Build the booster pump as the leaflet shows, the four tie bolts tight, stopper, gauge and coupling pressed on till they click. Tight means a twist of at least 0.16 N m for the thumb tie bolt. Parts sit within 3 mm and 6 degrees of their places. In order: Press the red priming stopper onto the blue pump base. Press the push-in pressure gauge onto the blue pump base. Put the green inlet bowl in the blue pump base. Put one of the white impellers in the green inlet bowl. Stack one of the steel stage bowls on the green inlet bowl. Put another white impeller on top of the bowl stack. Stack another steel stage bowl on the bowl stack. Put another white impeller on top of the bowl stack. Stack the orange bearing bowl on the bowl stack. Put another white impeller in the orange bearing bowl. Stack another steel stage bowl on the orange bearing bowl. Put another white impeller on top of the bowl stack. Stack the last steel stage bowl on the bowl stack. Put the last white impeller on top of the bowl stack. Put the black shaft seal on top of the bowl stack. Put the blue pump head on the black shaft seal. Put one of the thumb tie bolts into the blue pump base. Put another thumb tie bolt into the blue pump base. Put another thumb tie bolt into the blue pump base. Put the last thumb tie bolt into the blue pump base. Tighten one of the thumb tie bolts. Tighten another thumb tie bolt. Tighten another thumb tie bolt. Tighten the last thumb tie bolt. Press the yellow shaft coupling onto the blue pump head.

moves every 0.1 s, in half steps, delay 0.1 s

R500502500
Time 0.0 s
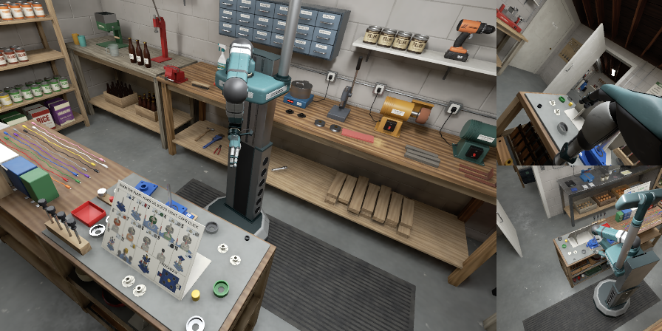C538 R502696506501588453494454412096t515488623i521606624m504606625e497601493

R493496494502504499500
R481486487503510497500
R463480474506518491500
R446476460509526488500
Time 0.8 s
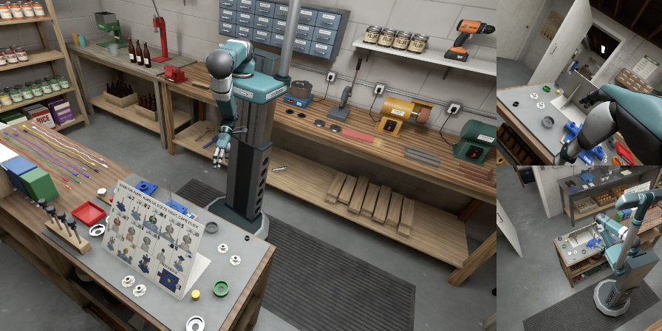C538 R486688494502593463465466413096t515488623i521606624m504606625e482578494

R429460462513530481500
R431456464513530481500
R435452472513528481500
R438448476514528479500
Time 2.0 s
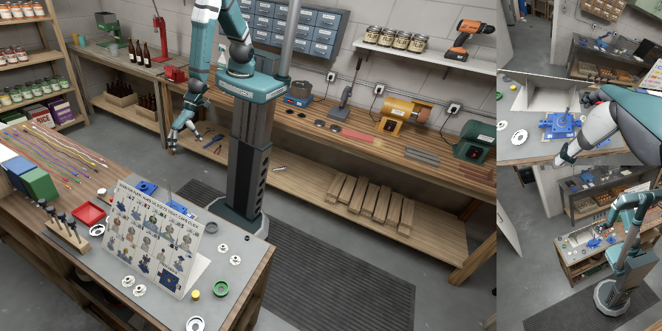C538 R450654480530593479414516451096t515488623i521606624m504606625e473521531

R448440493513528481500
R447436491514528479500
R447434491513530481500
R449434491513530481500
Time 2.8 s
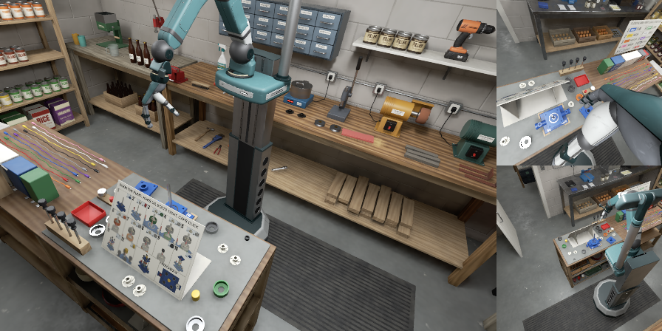C538 R429625475547586479412547496096t515488623i521606624m504606625e474513544

R449426489515530481500
R450428487515528483500
R450428487515528483500
R450426487516528483500
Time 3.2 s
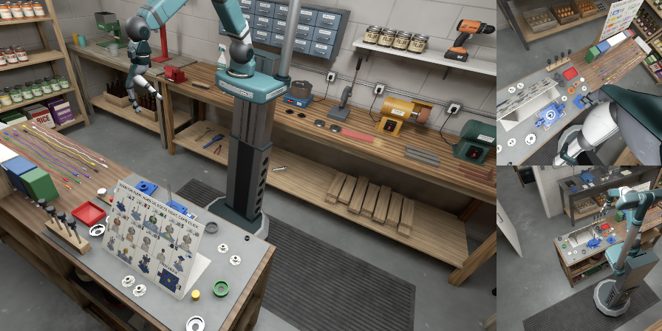C538 R419609473553582477420557520096t515488623i521606624m504606625e470514543

R450426487516528483500
R448424487518530484500
R450426487518530484500
R452430486518526486500
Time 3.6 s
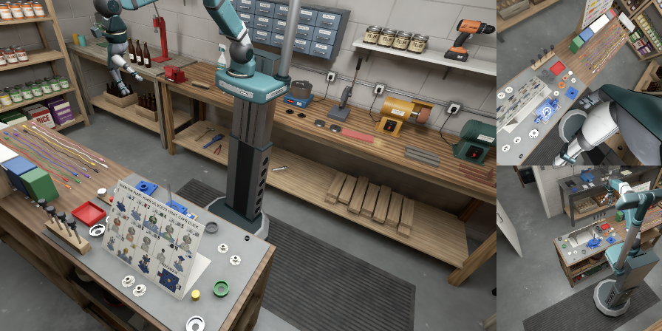C538 R408592470557578474435562544096t515488623i521606624m504606625e462521538

R458440487515522489500
R467456492513516491500
R482476498508510494500
R494494500
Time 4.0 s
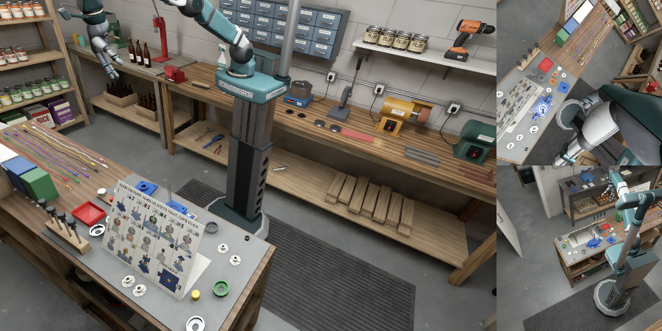C538 R400579467558577474447561560096t515488623i521606624m504606625e451536529

hold
hold
hold
hold
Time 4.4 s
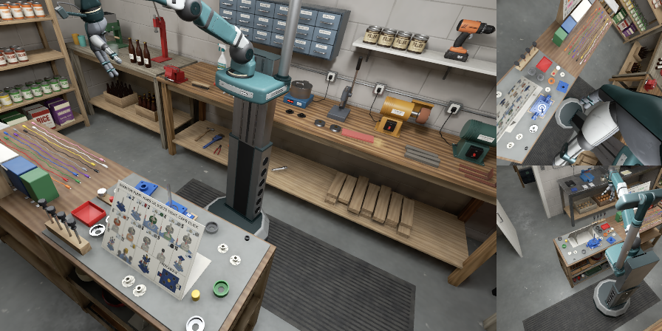C538 R400579467559577474448561560096t515488623i521606624m504606625e449540528

hold
R502504500
hold
R500504500
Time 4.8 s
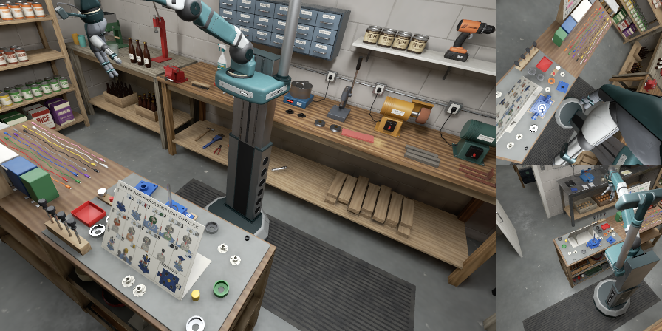C538 R400579467559577474448561560096t515488623i521606624m504606625e449540528

hold
hold
B501500502
B507500511
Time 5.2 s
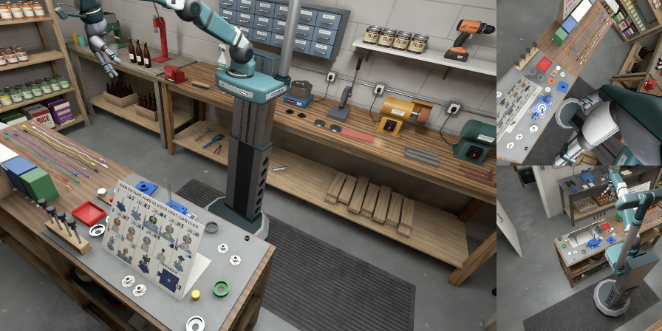C538 R400579467559577474448561560096t515488623i521606624m504606625e449540528

B519500528
R501504494 B531501545
B539502558
R502506490 B543503565
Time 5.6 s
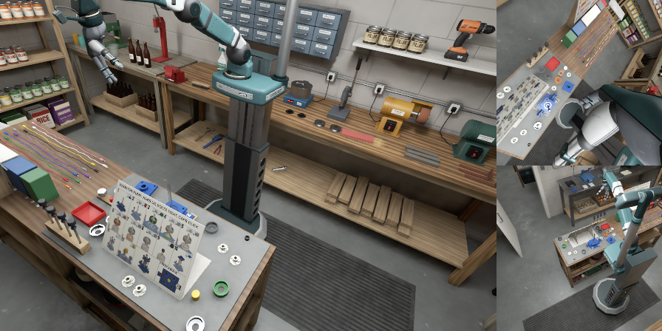C538 R406579450561577479443561555096t515488623i521606624m504606625e450540518

B543503564
B538502556
B530501543
B519501528
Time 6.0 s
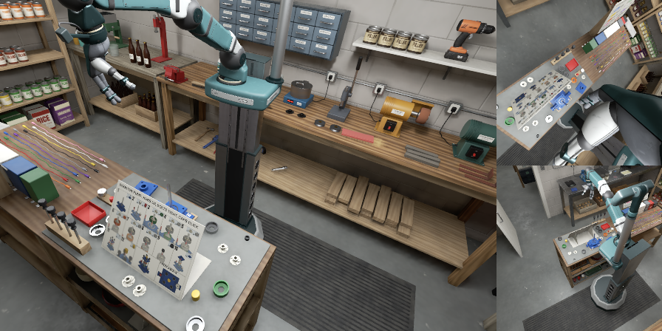C538 R424579419564577491434560544096t515488623i521606624m504606625e454540493

R498500508 B508500512
R498500510
hold
hold
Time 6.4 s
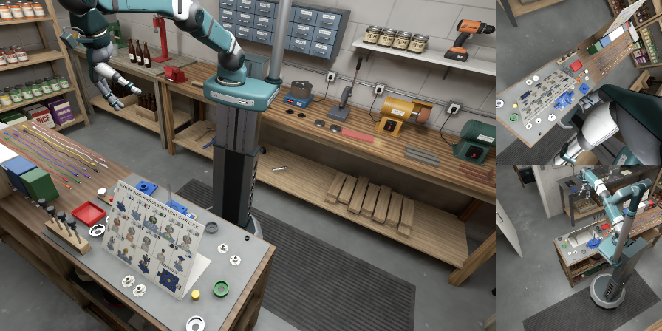C538 R428579414564577493432561542096t515488623i521606624m504606625e456540486

R499504498
hold
hold
hold
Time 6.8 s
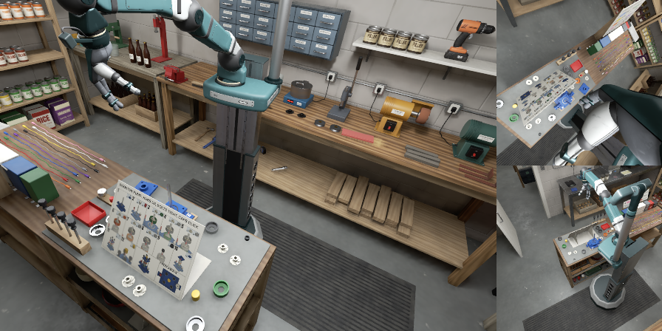C538 R427579414564577493432561542096t515488623i521606624m504606625e456540487

R500506500
R500512500e500510500
R500520500e500520500
R500526502e500528500
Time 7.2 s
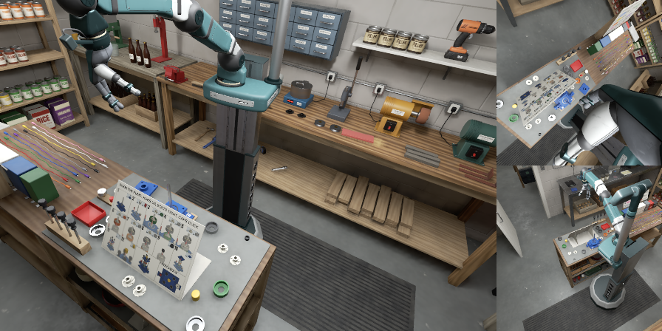C538 R427581414564577493432561542096t515488623i521606624m504606625e456540487

R500534502e500534500
R502542500e500540500
R502550500e500542500
R500556500e501540502
